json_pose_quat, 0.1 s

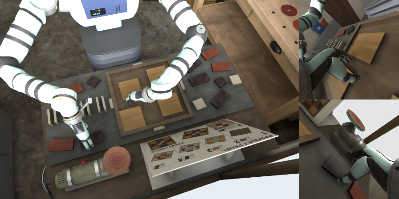R 604 -206 69, 0 0 -100, 100 9 0, 64, tips 13 1 105, 20 78 106, 5 77 106. L 499 29 49, 0 0 -100, 37 93 0, 50, tips 13 -8 104, 20 -70 105, 5 -71 105. Base. Camera 846 -43 861, -39 15 -91, 29 96 3
{"right": {"position": [0.604, -0.206, 0.069], "rotation": [0.000, 0.675, 0.738, 0.000], "gripper": 0.064, "thumb": [0.013, 0.001, 0.105], "index": [0.020, 0.078, 0.106], "middle": [0.005, 0.077, 0.106]}, "left": {"position": [0.499, 0.029, 0.049], "rotation": [0.001, 0.190, 0.982, 0.001], "gripper": 0.050, "thumb": [0.013, -0.008, 0.104], "index": [0.020, -0.070, 0.105], "middle": [0.005, -0.071, 0.105]}, "base": [0.000, 0.000, 0.000]}

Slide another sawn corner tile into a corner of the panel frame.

{"right": {"index": [0.020, 0.077, 0.106]}, "left": {"position": [0.480, 0.058, 0.059], "rotation": [-0.002, 0.190, 0.982, 0.001], "thumb": [0.012, -0.008, 0.104], "index": [0.020, -0.071, 0.105], "middle": [0.005, -0.070, 0.105]}}
